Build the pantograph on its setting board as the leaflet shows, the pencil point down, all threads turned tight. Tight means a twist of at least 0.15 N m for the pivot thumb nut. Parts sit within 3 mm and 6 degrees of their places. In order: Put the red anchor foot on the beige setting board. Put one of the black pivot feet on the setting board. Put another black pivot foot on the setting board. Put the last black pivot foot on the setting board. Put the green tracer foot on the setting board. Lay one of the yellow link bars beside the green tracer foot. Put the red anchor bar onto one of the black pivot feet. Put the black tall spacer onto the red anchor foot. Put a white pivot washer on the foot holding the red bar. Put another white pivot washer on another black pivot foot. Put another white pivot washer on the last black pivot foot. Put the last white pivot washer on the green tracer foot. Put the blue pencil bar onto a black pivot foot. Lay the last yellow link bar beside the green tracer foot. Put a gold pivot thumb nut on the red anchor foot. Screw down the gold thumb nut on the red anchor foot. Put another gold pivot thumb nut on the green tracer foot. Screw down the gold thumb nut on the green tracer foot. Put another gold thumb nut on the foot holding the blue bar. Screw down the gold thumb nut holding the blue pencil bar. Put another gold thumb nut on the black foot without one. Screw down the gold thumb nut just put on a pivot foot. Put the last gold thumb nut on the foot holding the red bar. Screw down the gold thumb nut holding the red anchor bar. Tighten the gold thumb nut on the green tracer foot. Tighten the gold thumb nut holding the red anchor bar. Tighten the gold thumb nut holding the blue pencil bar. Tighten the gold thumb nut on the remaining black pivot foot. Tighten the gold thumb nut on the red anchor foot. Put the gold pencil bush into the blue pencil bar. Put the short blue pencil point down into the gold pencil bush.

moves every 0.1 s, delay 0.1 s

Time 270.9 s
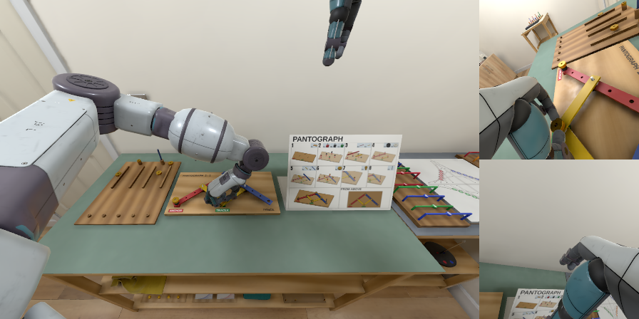C539 R552509359500600500545500589119t521486652i530630654m506630655e626498272 L483632346501600501592498539009t525463632i527423634m509444578e409535347

Lt499500500i500501500
Lt500501500i500499500
Lt500501500
Lt500501500i500499500
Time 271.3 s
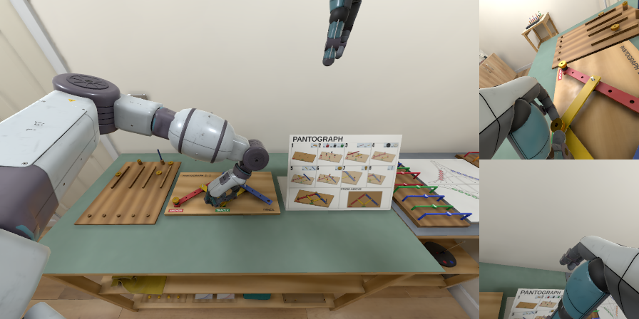C539 R552509359500600500545500589119t521486652i530630654m506630655e626498272 L483632346501600501592498540010t525464633i527422634m509444578e409535347

L500499500t500502500i500498500
L499488501501498500500t500506500i499494500m500500501
L496477504501495500500t499508502i498491501m500501506e491486496
L487473512500484500500t500504500i499494501m500502509e480485492
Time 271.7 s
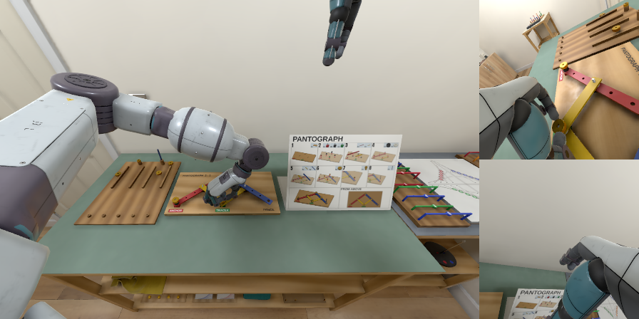C539 R552509359500600500545500589119t521486652i530630654m506630655e626498272 L482628346501600502591498542019t525469633i526417634m509445580e407533347

L479478519500472499500t499501500m500502509e472492489
L472489524499464499500i500500501m500500507e466502487
L471494527499462499500t500499500m500499505e464504485
L470497527499461499500m500499504e466503484
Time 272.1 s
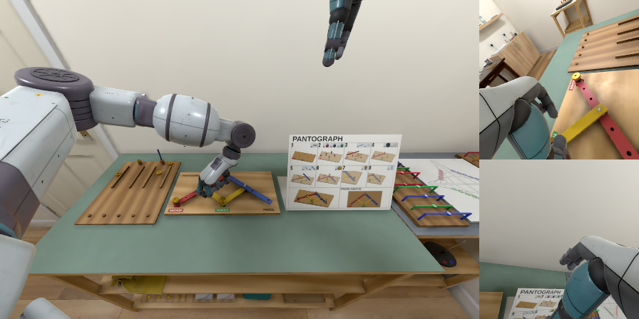C539 R552509359500600500545500589119t521486652i530630654m506630655e626498272 L473622355502600502564498577020t524470633i525414635m509446590e395531342

L471500526500460500500
L470501525500460500500
L471500527500460499500e468507482
L470500527500460499500e466505479
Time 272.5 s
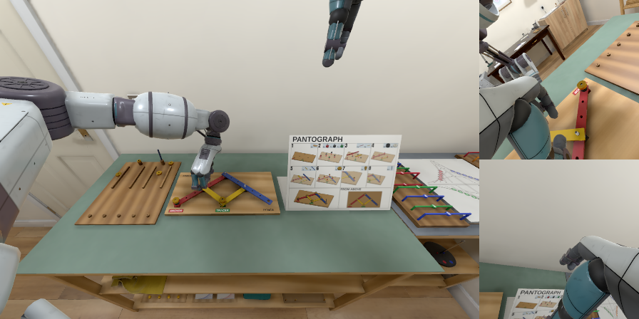C539 R552509359500600500545500589119t521486652i530630654m506630655e626498272 L461622366501600502514498599020t524470633i525414635m509446593e381534335

L470500527499460499500e470505480
L470500526499460499500e469506478
L471499527500460499500e470504477
L470502525500460499500e470506476
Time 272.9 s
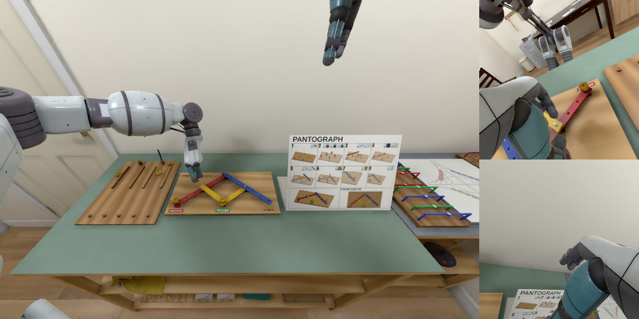C539 R552509359500600499545500589119t521486652i530630654m506630655e626498272 L449622376501600501459500591020t524470633i525414635m509446593e370536327

L471499527501460499500e471503475
L470501526500460499500e472504474
L471500526500460499500e474504475
L470500526500460499500e474503473
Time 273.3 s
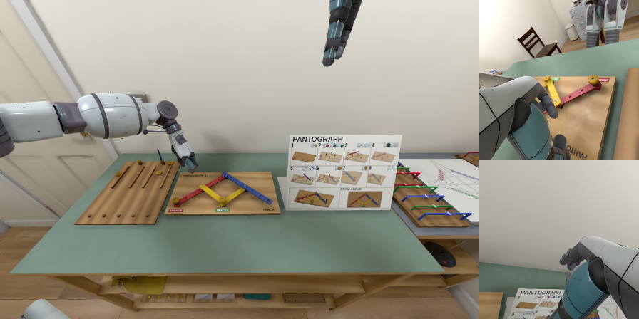C539 R552509359500600500545500589119t521486652i530630654m506630655e626498272 L437622387501600501417501555020t524470633i525414635m509446593e359537317

L470501526501461500500e476504474
L470500527501461500500e477503473
L471501526501460500500e479502474
L471501526501460499500
